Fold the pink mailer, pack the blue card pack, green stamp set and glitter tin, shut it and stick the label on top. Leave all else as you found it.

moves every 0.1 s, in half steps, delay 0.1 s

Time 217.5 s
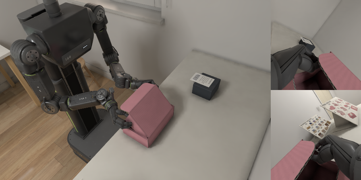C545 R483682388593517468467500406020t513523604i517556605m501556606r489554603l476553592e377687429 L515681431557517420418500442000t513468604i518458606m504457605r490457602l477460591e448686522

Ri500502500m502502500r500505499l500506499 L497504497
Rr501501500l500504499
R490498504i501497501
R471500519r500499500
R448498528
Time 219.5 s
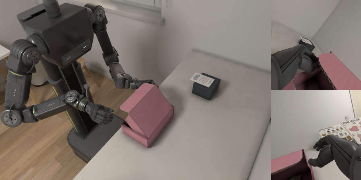C545 R464667391591541503522457412035t513515604i518563605m503563605r489564602l477566591e346667393 L515681430557516420419501442000t513468604i518458605m504457605r490458601l477460591e448687521

R527468524462456528500
R532474525461454529500
R536478526461454529500
R539484526462454528500
R539488526462456528500
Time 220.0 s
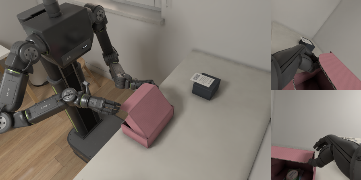C545 R470661397576563516559444442036t513515604i518563605m503563605r489564602l477566591e355652374 L515681430557516420419501442000t513468604i518458605m504457605r490458601l477460591e448686521

R539490526462456528500
R540492528462454528500
R543494527461454529500 Lt505470483i497524486m500509494
R544494529461454529500
R544494529461454529500
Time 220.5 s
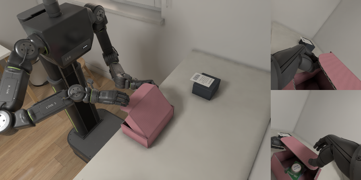C545 R479661403554582517584448483036t513515604i518563605m503563605r489564602l477566591e370639364 L515681430557516420419501442000t514468604i518458605m505457605r490458601l477460591e448686521

R543494530464460526500
R540494530469474523500e588452490
R539496532478496517500e584480503
R537498533487524507500e578516517
R536500532494548497500e578546531
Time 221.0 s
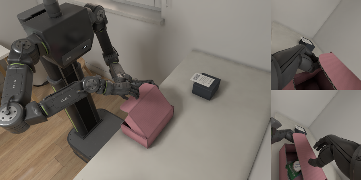C545 R488661408536593505593464511036t513515604i518563605m503563605r489564602l477566591e389631363 L515681430557516420419500442000t514469604i518459605m506458604r490458601l477460591e448686521

R537498530497560492500
R534500528498560490500
R526510522500544492500
R513520515500528494500
R503530506
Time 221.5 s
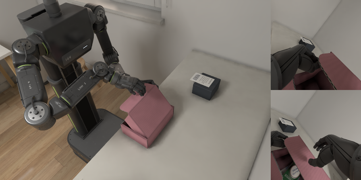C545 R495662414538592489589460476036t513515604i518563605m503563605r489564602l477566591e404642371 L515681430557516420419500442000t514469604i518459605m506458604r490458601l477460591e448687521

R500532503
R499522501
hold
hold
Rt500498501
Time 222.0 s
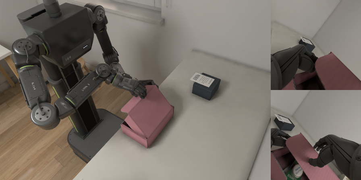C545 R495666414539591488587460473035t512516604i518563605m503563605r489564602l477566591e404644373 L515681430557516420419500442000t514469604i518459605m506458604r490458601l477460591e448687521

hold
Lt504478490i498516492m498506497
Lt501495498i499504498m499501499r500501500
Lt500501500i500499500m500499500r500499500l500499500
Lt500501500m502498500r500498500l500498500
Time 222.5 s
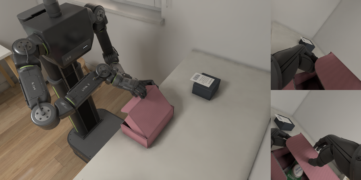C545 R495666414539591488587460473036t512515605i518563605m503563605r489564602l477566591e404644373 L515681430557517420418500442000t514470604i518458605m504457604r490458601l477460591e448687522

Lt500501500i500498500m501498500r500497500l500497500
Lt500502500i500498500m501498500r500497500l500497500
Lt499506500i500491500m501493501r500492500l499492500
Rt500499499 Lt499511500i500483499m500488501r500488501l500487501
Lm499487500l499487501
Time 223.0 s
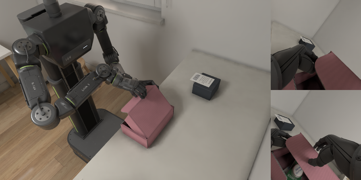C545 R495666414539591488587460473036t513515605i518563605m503563605r489564602l477566591e404644372 L515682430556517419418500443010t513474604i518452606m506452605r490452601l477453591e448687522

Lt500505500i500491500m498491500r500490501l500488501
Lt500501500m498495500l500492500
hold
L493498507i500501500
L474498525
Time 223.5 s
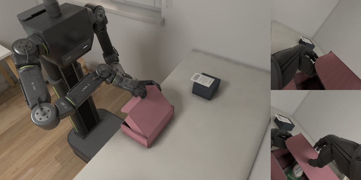C545 R495666414539591488587460473036t513515604i518563605m503563605r489564602l477566591e404644373 L515682430556518419418500443029t513481604i518439605m504440605r490440602l477438592e448687522

L456498543
Rt500500501 L453496560
L467494569
L493492577e496486574
L511492575501502499500t500501500i500499500r500499500l500499500e513482573
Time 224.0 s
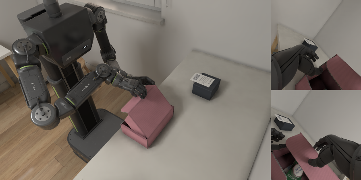C545 R495666414539591488587459473036t513515605i518563605m503563605r489564602l477566591e404644372 L508681441556518419418500443028t513481604i518440605m504440605r490440602l477438592e442685535

L520492563507504496500e523480569
Rt499500500 L516494546517510491500t500503500i500497500m499497500r500498500l500497500
L506498523529520484500
L497504503542528479500t500504500i500497500m500496500r500497500l500497500
L493506490549534475500r500497500l500498500
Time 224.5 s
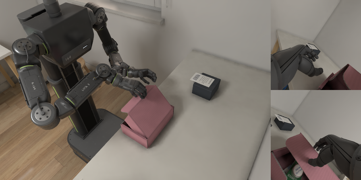C545 R495666414539591488587460473036t512515605i518563605m503563605r489564602l477566591e404644372 L510680452550524417414512451033t513484604i518437605m503437605r490438603l477435592e449681549

L493506487552534475500i500498500m500498500l500498500e566472536
L494506486550534474500e570468531
L496506487550534474500t500501500
L496506487552536475500
Rt500500499 L496506487552536475500
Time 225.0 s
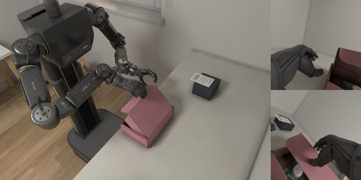C545 R495666414539591488587460473036t512515605i518563605m503563605r489564602l477566591e404644372 L509683449536548420411543485038t513486604i518435605m503435605r490435603l477433592e463674555

L497506489552536475500
L498506487552534475500
L498506487553534474500e576452501
Rt501500500 L498506487553534474500
L500506489552536475500
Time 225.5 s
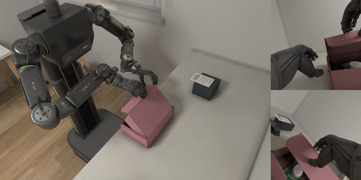C545 R496666414539591488587460473036t512515604i518563605m503563605r489564602l477566591e404644373 L508685446529572437423557529039t513486604i518435605m503435605r490435602l477433592e479664557

Rt501500501 L501506487550536476500
L503506489549536475500
L504508487542540477500
L507510490522550483500
L510514490507560490500
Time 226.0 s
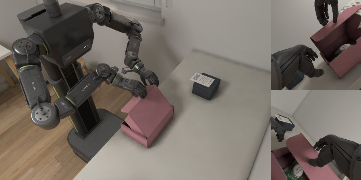C545 R495666414539591488587460473036t512515605i518563605m503563605r489564602l477566591e404644373 L509688444529586457448552568039t513486604i518435605m503435605r490435602l477433592e491654554

L513516493496566496500
L513514493493560499500
L508506497493540499500
hold
hold
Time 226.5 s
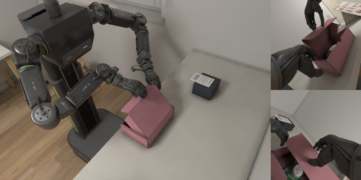C545 R496666414539591488587460473036t513515605i518563605m503563605r489564602l477566591e404644373 L511691442513584447481554582039t513486604i518435605m503435605r490435602l477433592e496646556

hold
L494504500500504500500
L490508499500506500500
L490514499
L492518500
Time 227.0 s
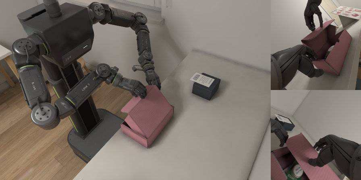C545 R496666414539591488587460473036t513515605i518563605m503563605r489564602l477566591e404644373 L511692442511584446483555582039t513486604i518435605m503435605r490435602l477433592e496646556

L496522501
Rt500499499m500501500l500501500 L497522500
R496500499500502500500 L497518500
R494500497500504500500t500498500i500502500m500502500r500502500l500501500 L497510500
R494502497t500498500m500501500l500501500
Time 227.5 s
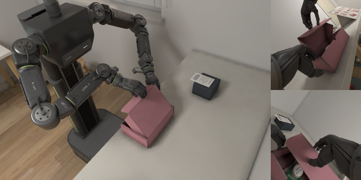C545 R495666414538591488587460473036t513515604i518564605m503564605r489564602l477566591e404645373 L510696442511584446484555582039t513486604i518434605m503435605r490435602l477433592e495649555

R496506496501504499500t500496500i500503500m500502500r500503500l500503500
R499516496t500496500l500502500 L499504499
R501524496500502500500t500495500i499502500m500502500r500502500l500502500 Li500503500
R503534494t500495500i499503500m500502500r500502500l500502500
R504540496t499496500i499503500m500502500r500502500e497512506 Li499504500
